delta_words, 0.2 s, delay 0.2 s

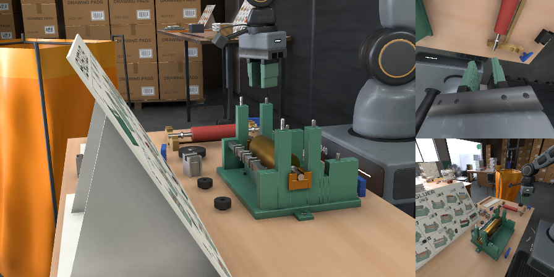R 116 153 1070, 3 100 1, -58 1 82, 28. Base. Camera 297, -1 25 97, 100 3 0

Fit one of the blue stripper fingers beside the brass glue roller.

R right 4 down 37 away 107 cw 24 tipleft 1
